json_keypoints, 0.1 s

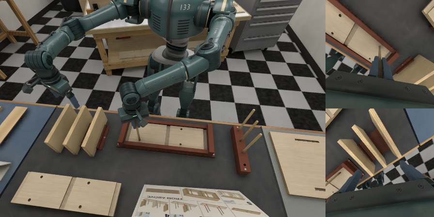R 566 -331 246, 0 -2 -100, -20 -98 2, 110. L 551 -15 177, 0 0 -100, 62 -79 0, 9. Base. Camera 876 208 803, -57 -18 -80, -31 95 1
{"right": {"points": [566.4, -328.6, 365.6, 578.7, -267.3, 244.4, 553.0, -394.7, 247.0]}, "left": {"points": [551.3, -14.3, 296.7, 559.8, -26.2, 176.8, 542.1, -3.5, 176.7]}, "base": [0.0, 0.0, 0.000]}

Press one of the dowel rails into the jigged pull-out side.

{"right": {"points": [567.5, -328.7, 364.9, 579.7, -267.3, 243.6, 554.0, -394.7, 246.3]}, "left": {"points": [551.3, -14.0, 284.0, 557.2, -22.3, 164.0, 544.9, -6.5, 164.0]}, "base": [-0.1, -0.1, 0.000]}
